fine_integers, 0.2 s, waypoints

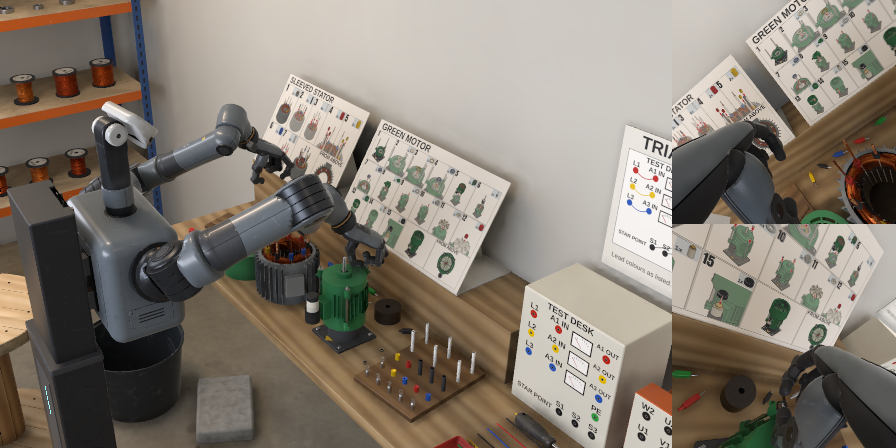R 618 -108 183, -1 -1 -100, 88 -48 0, 5, tips 17 32 108, 25 61 109, 6 44 74, -13 40 66. L 546 260 289, -1 0 -100, -99 -11 1, 28, tips 17 -16 108, 27 -78 109, 6 -44 75, -13 -40 66. Base. Camera -402 -1595 1292, 46 74 -48, 85 -53 0
61778,-10770,18306,26946,16005,-256,450,1721,3159,10764,2524,6130,10945,560,4390,7404,-1312,4017,6588,54604,25974,28918,23327,-20975,-48,2838,1693,-1573,10768,2677,-7752,10940,560,-4370,7462,-1313,-4049,6633,0,0,0

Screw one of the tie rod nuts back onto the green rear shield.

61934,-10720,18389,22904,21517,-171,436,1665,3123,10755,2586,6130,10943,560,4392,7419,-1331,4017,6602,54617,25970,28923,23340,-20977,-57,2856,1701,-1566,10768,2686,-7787,10932,560,-4392,7437,-1335,-4059,6596,-8,0,5
